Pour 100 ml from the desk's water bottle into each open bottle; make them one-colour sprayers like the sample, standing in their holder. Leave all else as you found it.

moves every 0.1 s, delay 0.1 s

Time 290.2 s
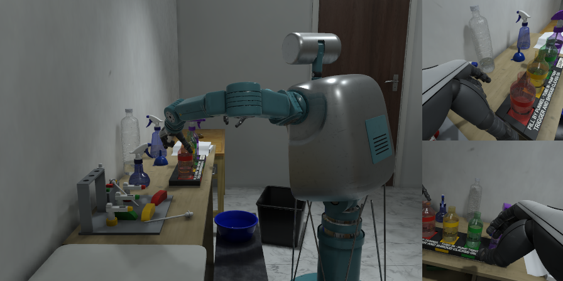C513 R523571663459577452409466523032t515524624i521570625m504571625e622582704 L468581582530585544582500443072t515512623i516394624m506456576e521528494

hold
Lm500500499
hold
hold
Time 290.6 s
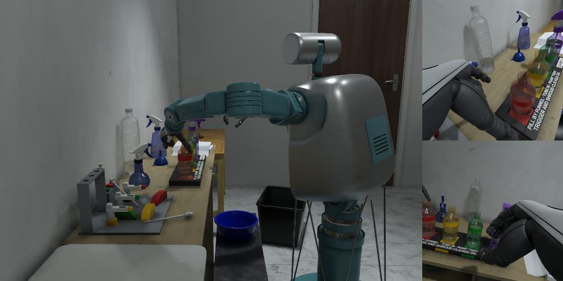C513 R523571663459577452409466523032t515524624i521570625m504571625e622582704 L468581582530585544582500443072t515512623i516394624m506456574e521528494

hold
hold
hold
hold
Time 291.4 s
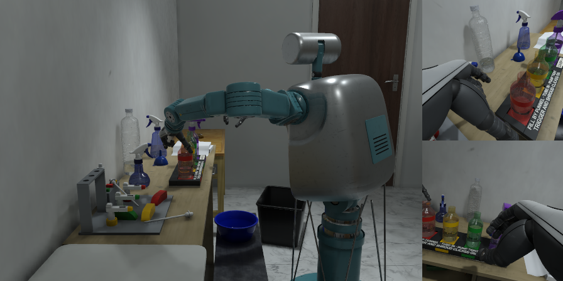C513 R523571663459577452409466523032t515524624i521570625m504571625e622582704 L468581582530585544582500443072t515512623i516394624m506456574e521528494

hold
hold
hold
hold
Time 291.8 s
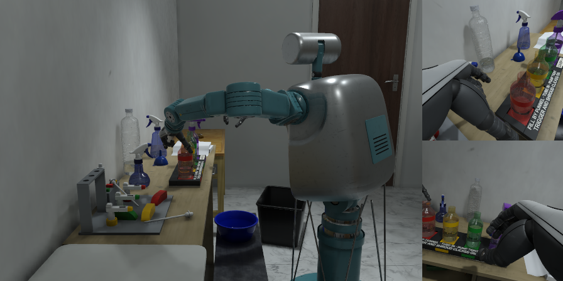C513 R523571663459577452409466523032t515524624i521570625m504571625e622582704 L468581582530585544582500443072t515512623i516394624m506456574e521528494

hold
hold
hold
hold
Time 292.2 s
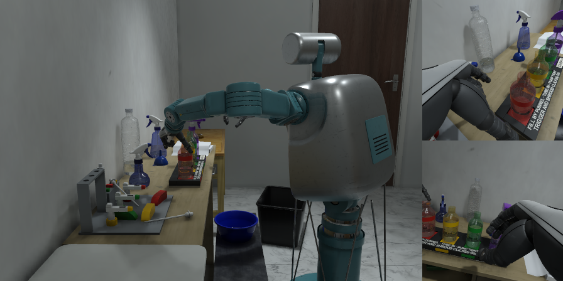C513 R523571663459577452409466523032t515524624i521570625m504571625e622582704 L468581582530585544582500443072t515512623i516394624m506456574e521528494

hold
L493497493t500490502i499510502
L485494485500499500500t500485502i499516502
L475490473501497499500t500484501i500516501
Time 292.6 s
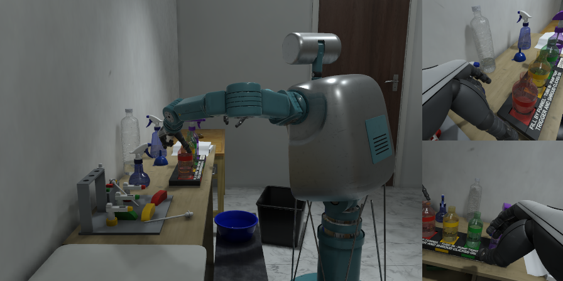C513 R523571663459577452409466523032t515524624i521570625m504571625e622582704 L465580579529585544583500444060t515504624i515403625m506456574e522529494

L467487464502495499500t500489500i500512500
L461486457503493500500t500490500i500511500
L458487455503490500500t500488500i500512500
L457489454504488499500t500488500i500512500
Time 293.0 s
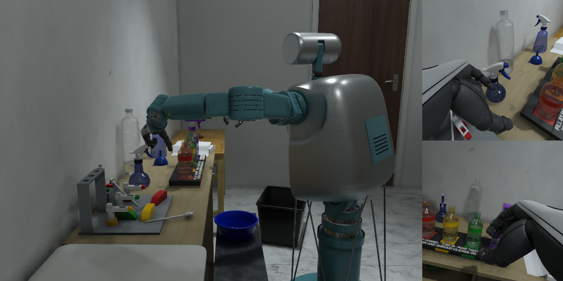C513 R523571663459577452409466523032t515524624i521570625m504571625e622582704 L450574562525583550588502452037t515490625i515419626m506456574e522531493

L457491454505486499500t500490500i500511500
L457494453505483499500t500491500i500505500
L457497452506481499500t500500499i500501500
L457499453507480499500t501494498i501510498m500500499
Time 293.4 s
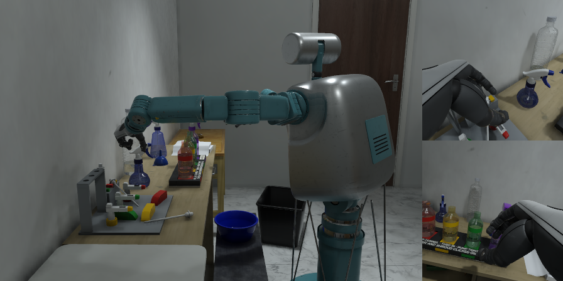C513 R523571663459577452409466523032t515524624i521570625m504571625e622582704 L432571542514578561597503474022t515479625i515428626m506456574e519534495

L458502454507479499500t500499500i500503500m500501500
L462504457507479499500t500497500m500500501
L467504463506480499500t500496500i500504500m500500501
L476503473504484499500t501484496i502516495m500500497
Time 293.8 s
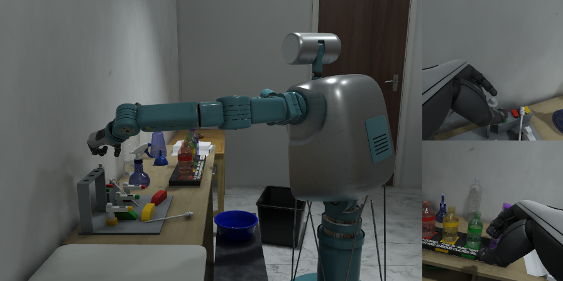C513 R523571663459577452409466523032t515524624i521570625m504571625e622582704 L416572524496571571600503503017t516476624i516432625m506457575e513537499

L484502483503490499500t499500500i500500499m500500499
L492502492501495500500t499503501i499493501m500500501
Lm500500502
L500500500t500503501
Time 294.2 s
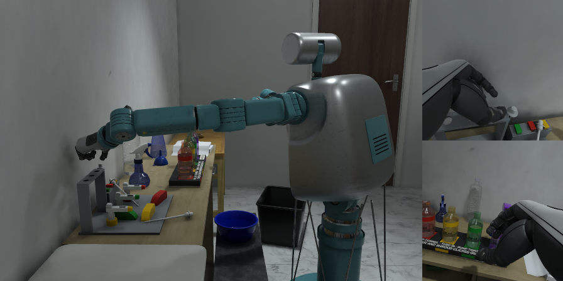C513 R523571663459577452409466523032t515524624i521570625m504571625e622582704 L412572519490569572599502512015t515474624i516432625m506457574e511538500

L500500500500500500500
L500500500
hold
L501502503
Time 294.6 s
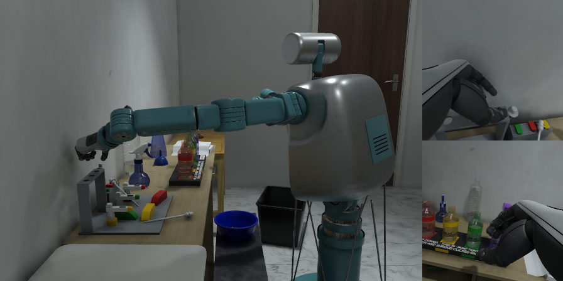C513 R523571663459577452409466523032t515524624i521570625m504571625e622582704 L412572519490569572599502512017t515476624i515431625m506457574e511538500

L502506509501500500500
L502510513
L502511515
L502511514
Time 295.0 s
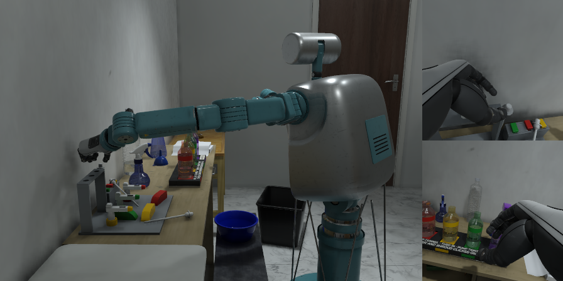C513 R523571663459577452409466523032t515524624i521570625m504571625e622582704 L412576524490568572599502512017t515476624i515431625m506457574e513538499

L501510512
L500509510
L499508508
L499505506
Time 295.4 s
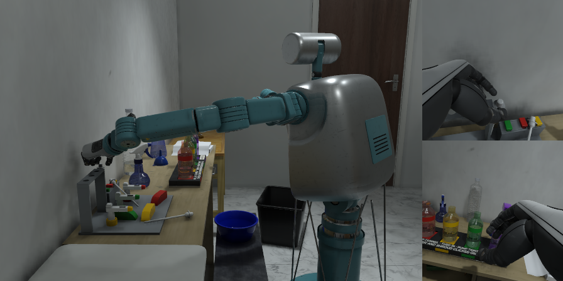C513 R523571663459577452409466523032t515524624i521570625m504571625e622582704 L412579528490568572599502512017t515476624i515431625m506457574e513538499

L500502503
hold
hold
Lt500495500i500504500
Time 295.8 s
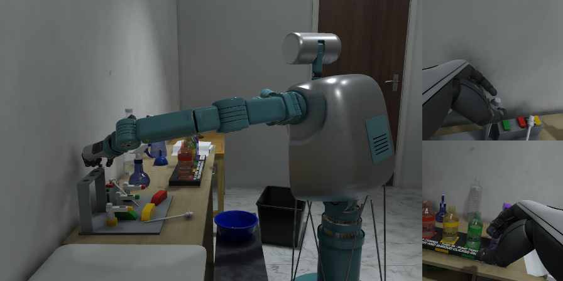C513 R523571663459577452409466523032t515524624i521570625m504571625e622582704 L412580529490568572599502512017t515476624i515431625m506457574e512539499

hold
Lt500495500i500504500
Lt500496500i500504500
Lt500496500i500504500
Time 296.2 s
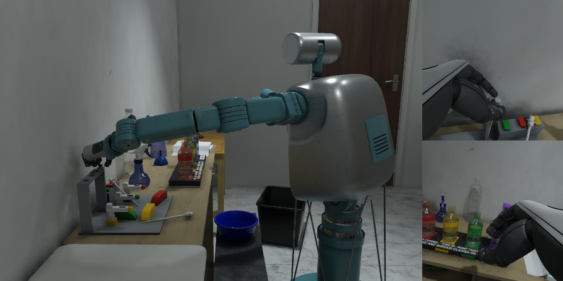C513 R523571663459577452409466523032t515524624i521570625m504571625e622582704 L412580529490568572599502512009t515470624i515436625m506457574e512539499

Lt500496500i500505500
Lt500496500i500505500
Lt500496500i500505500
Lt500496500i501505500
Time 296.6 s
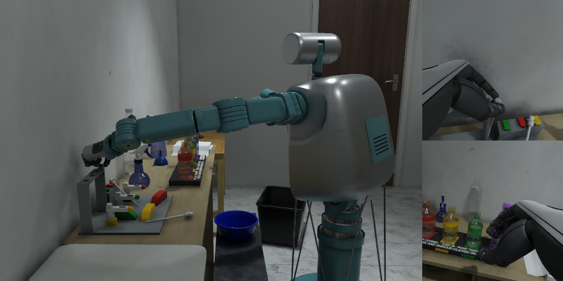C513 R523571663459577452409466523032t515524624i521570625m504571625e622582704 L412580529490568572599502512002t515466625i516441626m506457574e512539499

Lt500499499i500502499
Lt500495498i501505498m500500499
Lt501491497i502509497m500500497
Lt501489497i502509497
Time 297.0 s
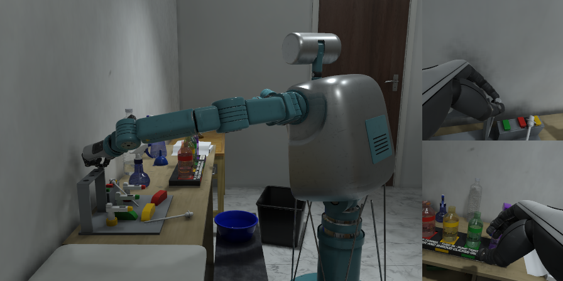C513 R523571663459577452409466523032t515524624i521570625m504571625e622582704 L412580529490568572599502512001t515465624i516442625m506456573e512539499

Li501509497m500500497
Li501510497m500500497
Lm500500497
Lm500500497
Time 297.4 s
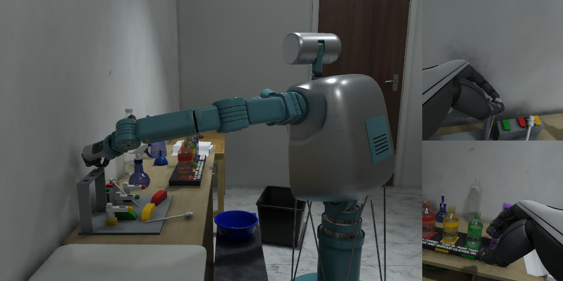C513 R523571663459577452409466523032t515524624i521570625m504571625e622582704 L412580529490568572599502512000t515464624i516443626m506456570e512539499

L500499500
L500492501m500500497
L500484502
L500475503
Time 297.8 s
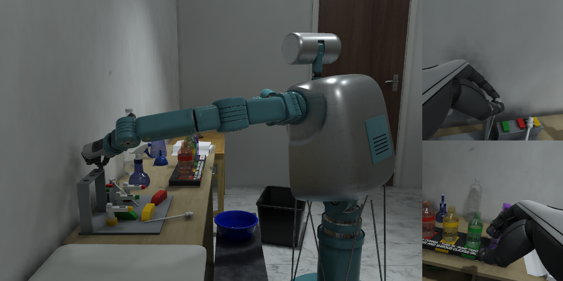C513 R523571663459577452409466523032t515524624i521570625m504571625e622582704 L412577530490568572599502512000t515464624i516443626m506456566e513538499

L501469505m500500497
L502464513502503499500
L504461524502507497500
L507460537503512495500m500499498
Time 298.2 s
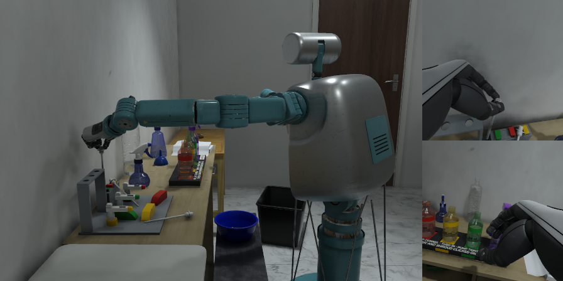C513 R523571663459577452409466523032t515524624i521570625m504571625e622582704 L413562535494567574600500508000t515464624i516443626m507456564e512536500

L509461545503515494500
L511462549503516494500
L513463551502515495500
L515464552501515496500
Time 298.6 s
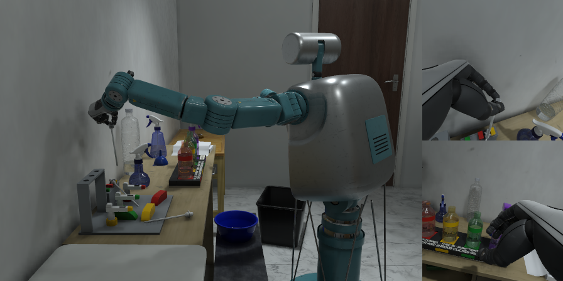C513 R523571663459577452409466523032t515524624i521570625m504571625e622582704 L418546555516564575599492486000t515464624i516443626m507455562e501540510

L517466553500514496500
L519469554500514497500
L522473554500513498500
L525477555500512499500e489493524
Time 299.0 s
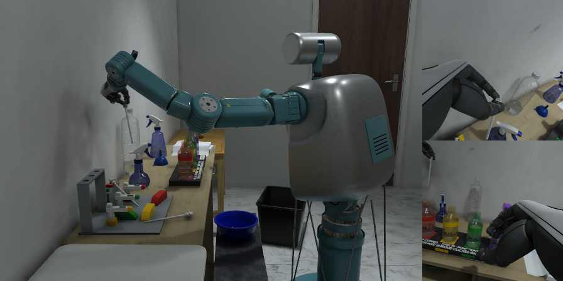C513 R523571663459577452409466523032t515524624i521570625m504571625e622582704 L426533578533563570594488467000t515464624i516443626m507455562e492540525

L528481555500512499500
L531485555500511500500
L534490554500509501500
L536495553500508502500
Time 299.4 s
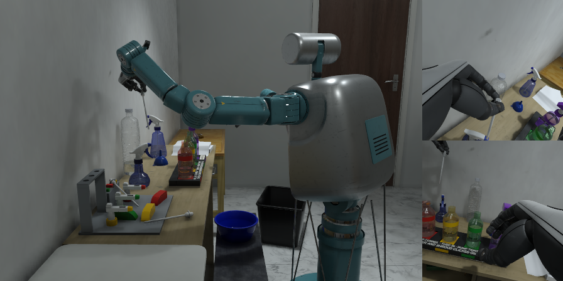C513 R523571663459577452409466523032t515524624i521570625m504571625e622582704 L438526601543564564588487453000t515464624i516443626m507455562e489539533

L538498553501507503500
L539502552501506503500
L540505550501504503500e498506509
L541507549502503503500e498506509
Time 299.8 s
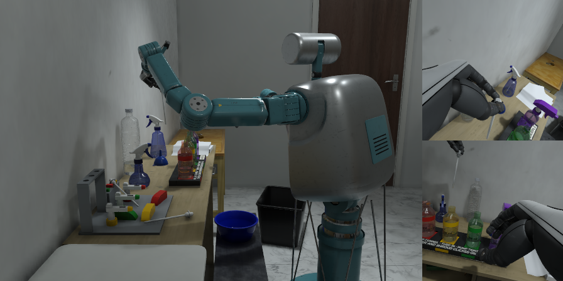C513 R523571663459577452409466523032t515524624i521570625m504571625e622582704 L454527623545566560584492446000t515464624i516443626m507455562e487542538

L542508548503503503500e498507511
L540510545504502503500
L537509541504501502500
L529508530503501502500
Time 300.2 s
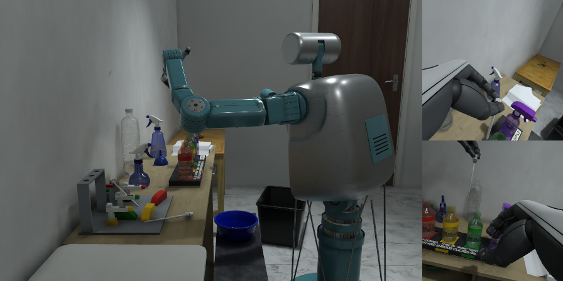C513 R523571663459577452409466523032t515524624i521570625m504571625e622582704 L470531643544565562583498444000t515464624i516443626m507455562e486545543

L519505520503501501500
L509503510
L503501503
hold
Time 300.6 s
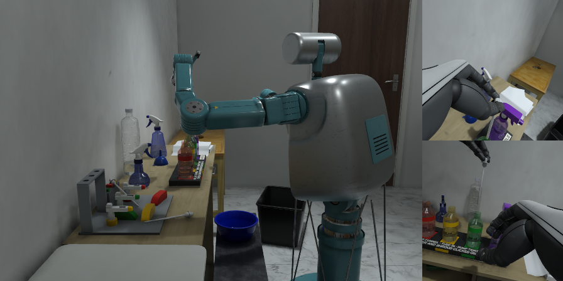C513 R523571663459577452409466523032t515524624i521570625m504571625e622582704 L475532648544564563582500443000t515464624i516443626m507455562e486546546

hold
Lt502490497
hold
L499500500
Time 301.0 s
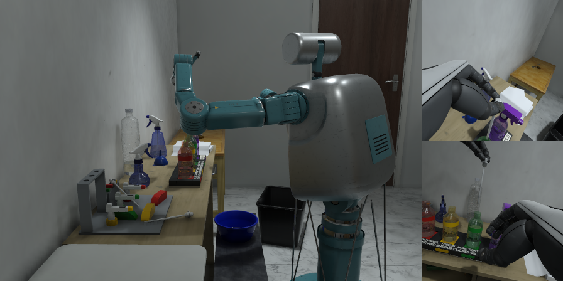C513 R523571663459577452409466523032t515524624i521570625m504571625e622582704 L475532648544564563582500443000t516464624i516443626m507455562e486546546

hold
L499500500
hold
hold
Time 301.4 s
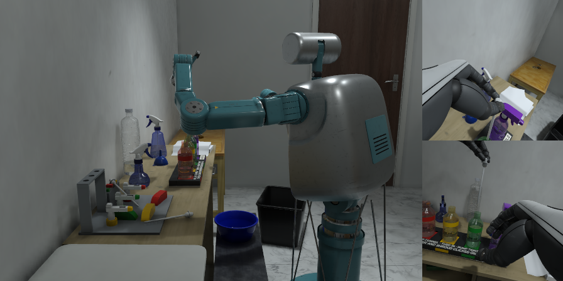C513 R523571663459577452409466523032t515524624i521570625m504571625e622582704 L475532648544564563582500443000t516464624i516443626m507455562e486546546

hold
L500506500501500502500
L500513501501500503500
L499522500501499502500
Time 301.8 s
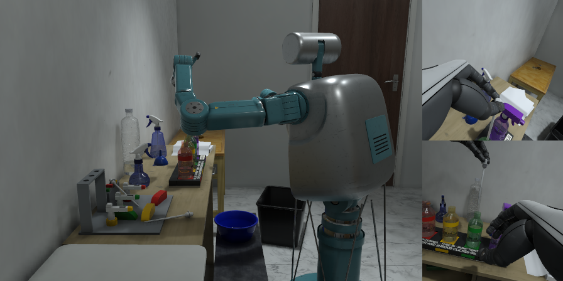C513 R523571663459577452409466523032t515524624i521570625m504571625e622582704 L475534648542564564582503443000t516464624i516443626m507455562e486547545

L500530500
L500538500
L500543500
L500545500
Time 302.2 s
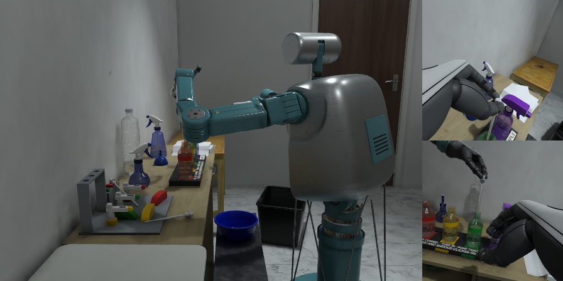C513 R523571663459577452409466523032t515524624i521570625m504571625e622582704 L475549648542564565582503444000t516464624i516443626m507455562e488553539

L499544499e505511486
L500539499
L500533500
L500525500
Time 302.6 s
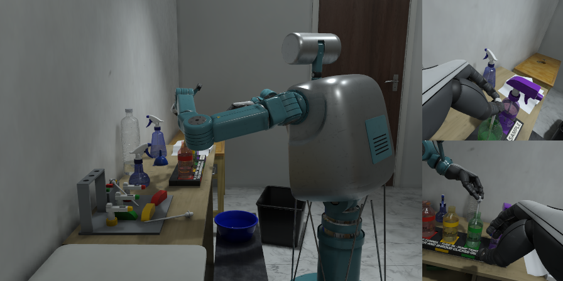C513 R523571663459577452409466523032t515524624i521570625m504571625e622582704 L475566648542564565582503443000t516464624i516443626m507455562e490558535

L500520500
L500517500
L500514500t501493498i501507497
L500508500t500498499i500503499
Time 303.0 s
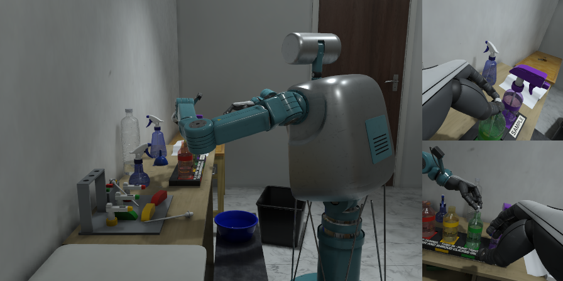C513 R523571663459577452409466523032t515524624i521570625m504571625e622582704 L475573648542564565582503443001t516465624i516443626m507455562e491560534

Lt500501500i500499500
Lt500501500i500499500
Lt500502500i500498500
Lt500502500i500498500
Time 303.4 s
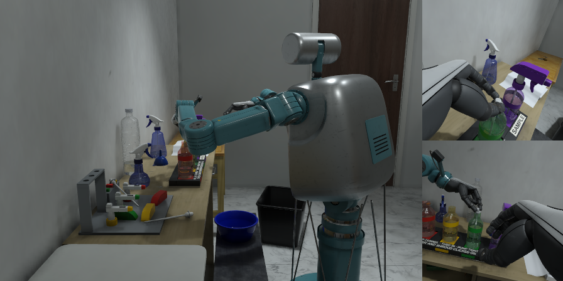C513 R523571663459577452409466523032t515524624i521570625m504571625e622582704 L475574648542564565582503443003t516467624i516441626m507455562e491560534

Lt500506500i499494500m500500502
Lt500509500i499490500
Lt500507500m500501507
Lm500501504
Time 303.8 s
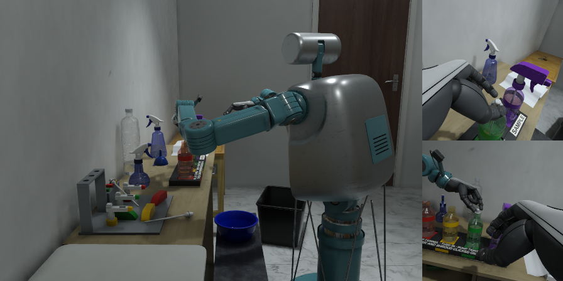C513 R523571663459577452409466523032t515524624i521570625m504571625e622582704 L475574648542564565582503443015t515474624i515432626m507456565e491560534

Lm500501507
Lm500500505
Lm500500505
hold
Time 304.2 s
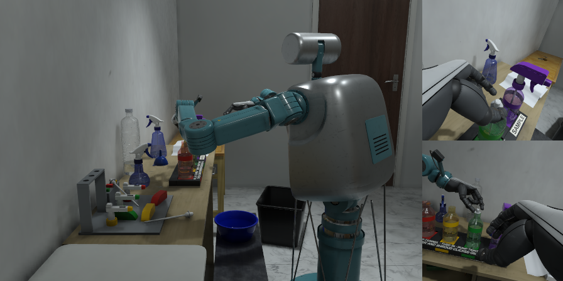C513 R523571663459577452409466523032t515524624i521570625m504571625e622582704 L475574648542564565582503443017t515475624i515430626m507457572e491560534

hold
hold
hold
Lm500500501
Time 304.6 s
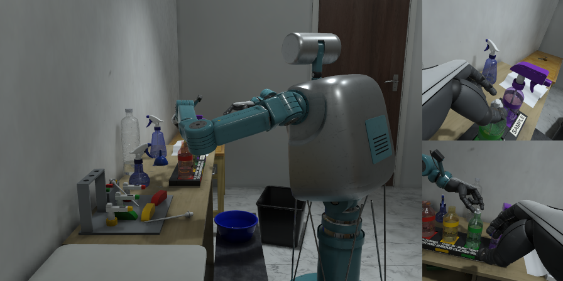C513 R523571663459577452409466523032t515524624i521570625m504571625e622582704 L475574648542564565582503443017t515476624i515430626m507457573e491560534

hold
hold
L497491496
L491482493501500501500
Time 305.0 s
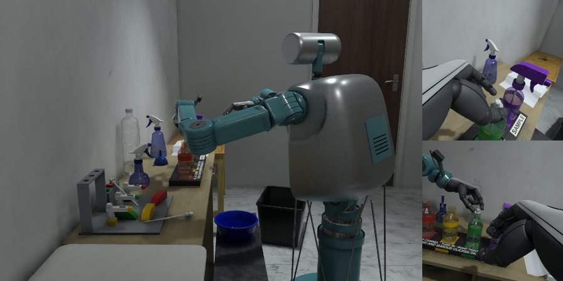C513 R523571663459577452409466523032t515524624i521570625m504571625e622582704 L474573648542564564582503443017t515476624i515430626m507457574e491560533

L476475494505498503500
L462474498510496505500
L450474500515494507500
L445474500518493509500
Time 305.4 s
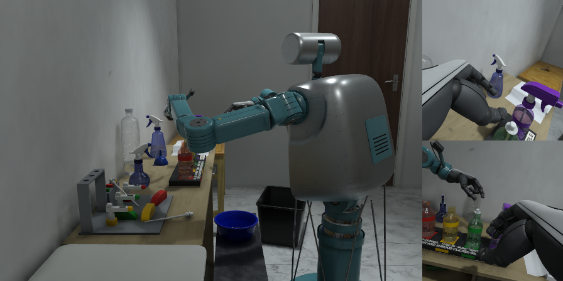C513 R523571663459577452409466523032t515524624i521570625m504571625e622582704 L460562646534558574584516449017t515476624i515430626m507457574e491559533

L446470497521491512500
L450466493524490514500
L456463485526491516500
L461463478526491518500
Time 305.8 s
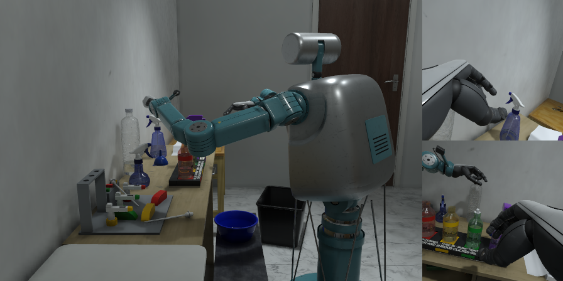C513 R523571663459577452409466523032t515524624i521570625m504571625e622582704 L438547643515535592583547469017t515476624i515430626m507457574e491564536

L469468470523492519500
L476474464521493520500
L483480457518494523500
L492488448516494527500
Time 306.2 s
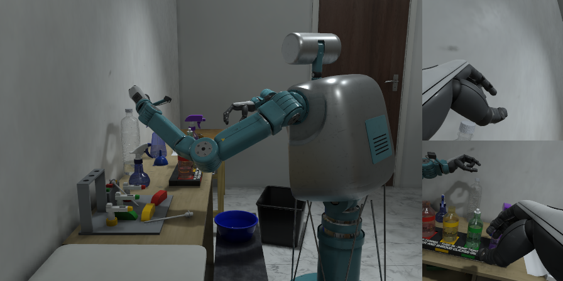C513 R523571663459577452409466523032t515524624i521570625m504571625e622582704 L427534629498508600566575495017t515476624i515430626m507457574e497582546

L503499442510495531500
L513514442501497533500
L519526447493499531500
L522536453486500526500e511506467
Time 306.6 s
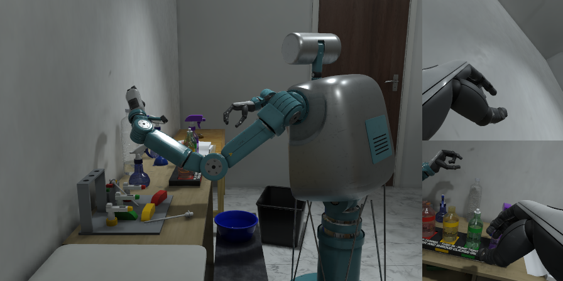C513 R523571663459577452409466523032t515524624i521570625m504571625e622582704 L431538605491503600529596500017t515476624i515430626m507457574e503590548

L523542459480501520500
L523545463476501516500
L521547464475501512500
L520548464473500508500
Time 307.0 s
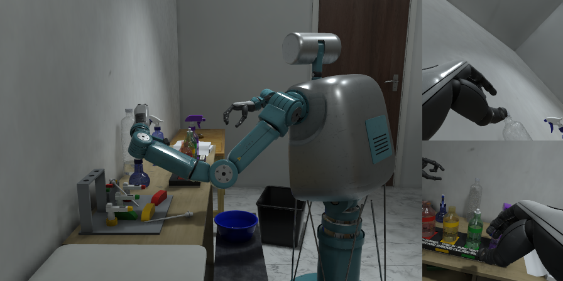C513 R523571663459577452409466523032t515524624i521570625m504571625e622582704 L439558588486530594507595470017t515476624i515430626m507457574e510592531

L519547463473500505500
L518545461473499502500
L517543459473498500500
L518540456473497498500e524489463
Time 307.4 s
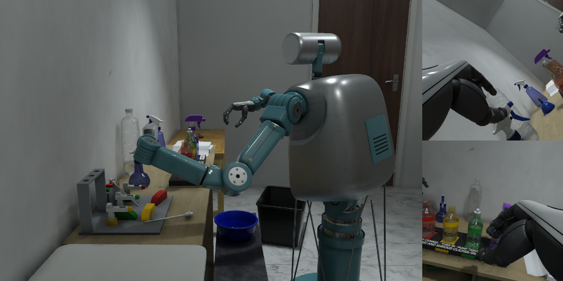C513 R523571663459577451409466523032t515524624i521570625m504571625e622582704 L447578571483563576505577437017t515476624i515430626m507457574e519590516

L519536454474497497500e525488466
L521533452475496495500e525489470
L523529451476495494500e526490474
L526526451476494494500e528490476
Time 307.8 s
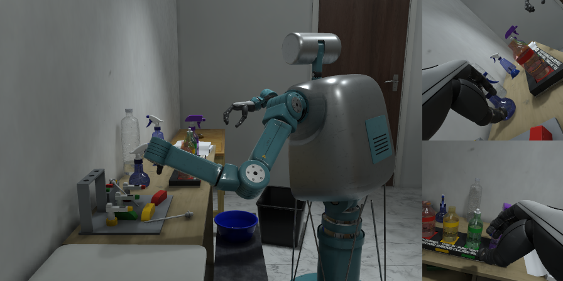C513 R523571663459577451409466523032t515524624i521570625m504571625e622582704 L457593550485587548515550415017t515476624i515430626m507457574e531586503

L529521451477494494500
L534517452478493493500
L537514454479493493500
L539511457481493493500
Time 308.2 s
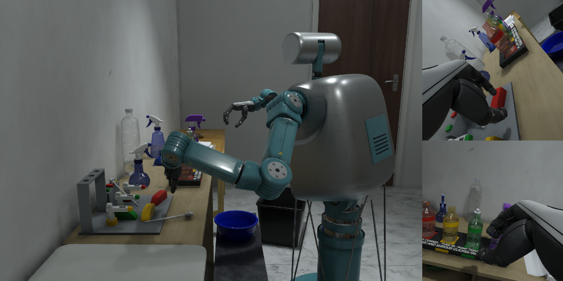C513 R523571663459577452409466523032t515524624i521570625m504571625e622582704 L471601529491598517527519406017t515476624i515430626m507457574e545583496

L535508463485494494500
L525505474489496495500
L515503485493498497500
L506502494
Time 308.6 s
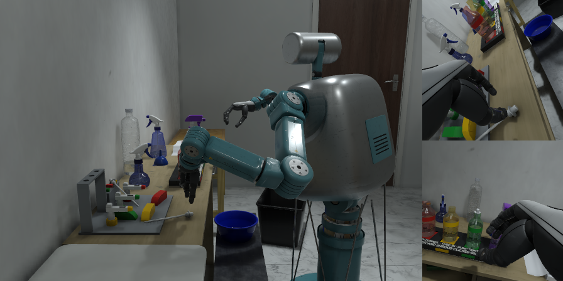C513 R523571663459577452409466523032t515524624i521570625m504571625e622582704 L483604517497600500534501406017t515476624i515430626m507457574e555581493

L501501498499500499500
L500500500
hold
L500501501
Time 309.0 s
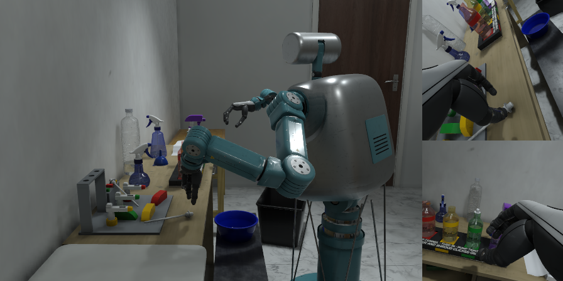C513 R523571663459577452409466523032t515524624i521570625m504571625e622582704 L484604517498600499534499406017t515476624i515430626m507457574e555580492

L499507501500499500500
L499514502501498500500
L499519503501498499500
L499520503501498499500
